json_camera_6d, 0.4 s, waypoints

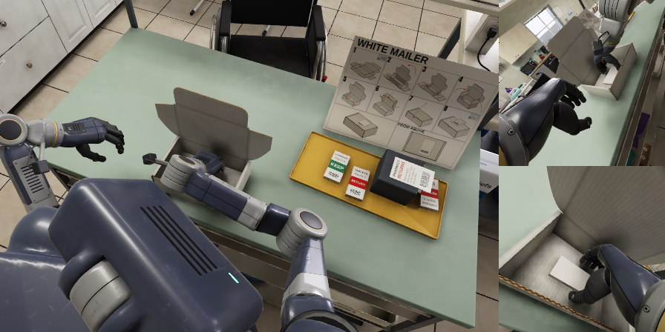R -133 35 1002, -4 54 84, 36 -78 51, 66, tips 15 6 125, 21 87 125, 4 87 125, -12 88 122, -27 90 109. L -359 -33 903, 19 42 89, -86 51 -6, 33, tips 15 -22 124, 21 -71 125, 4 -71 125, -13 -71 122, -27 -73 109. Base. Camera 1753, 4 -54 -84
{"right": {"position": [-0.133, 0.035, 1.002], "rotation": [-0.930, -0.327, 0.165, 0.365, -0.778, 0.511], "gripper": 0.066, "thumb": [0.015, 0.006, 0.125], "index": [0.021, 0.087, 0.125], "middle": [0.004, 0.087, 0.125], "ring": [-0.012, 0.088, 0.122], "little": [-0.027, 0.090, 0.109]}, "left": {"position": [-0.359, -0.033, 0.903], "rotation": [0.475, 0.751, -0.460, -0.860, 0.507, -0.060], "gripper": 0.033, "thumb": [0.015, -0.022, 0.124], "index": [0.021, -0.071, 0.125], "middle": [0.004, -0.071, 0.125], "ring": [-0.013, -0.071, 0.122], "little": [-0.027, -0.073, 0.109]}, "base": [0.000, 0.000, 0.000]}

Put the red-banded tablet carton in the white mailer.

{"right": {"position": [-0.115, 0.003, 0.922], "rotation": [-0.948, -0.284, 0.141, 0.315, -0.799, 0.511], "gripper": 0.066, "thumb": [0.015, 0.006, 0.125], "index": [0.021, 0.088, 0.125], "middle": [0.004, 0.088, 0.125], "ring": [-0.012, 0.088, 0.122], "little": [-0.027, 0.089, 0.109]}, "left": {"position": [-0.359, -0.033, 0.903], "rotation": [0.475, 0.751, -0.459, -0.860, 0.507, -0.058], "gripper": 0.033, "thumb": [0.015, -0.022, 0.124], "index": [0.021, -0.071, 0.125], "middle": [0.004, -0.071, 0.125], "ring": [-0.013, -0.071, 0.122], "little": [-0.027, -0.073, 0.109]}, "base": [0.000, 0.000, 0.000]}
